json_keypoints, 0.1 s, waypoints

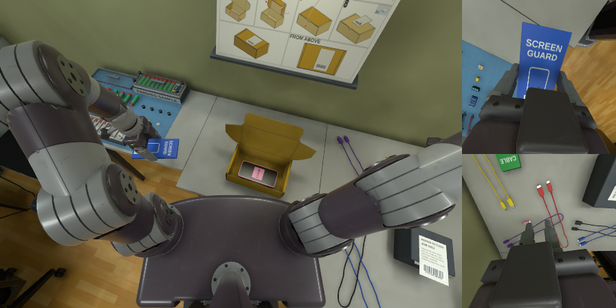R 235 -619 965, 1 -3 -100, -99 16 -1, 25. L 344 276 923, 0 -17 -99, -100 -1 0, 79. Base. Head 0 63. Camera 4 -1 1539, 45 0 -89, 0 -100 0
{"right": {"points": [233.7, -615.0, 1084.9, 256.7, -622.4, 965.2, 212.7, -615.4, 964.6]}, "left": {"points": [343.4, 296.5, 1041.3, 294.5, 275.8, 922.9, 393.2, 276.6, 923.1]}, "base": [0.0, 0.0, 0.000], "head": [0.002, 1.100]}

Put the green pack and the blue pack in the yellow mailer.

{"right": {"points": [235.8, -629.0, 1080.3, 275.8, -639.3, 960.9, 197.9, -626.7, 959.8]}, "left": {"points": [342.5, 296.6, 1041.5, 295.1, 275.8, 922.9, 391.8, 276.8, 923.6]}, "base": [0.1, 0.0, 0.000], "head": [0.004, 1.098]}
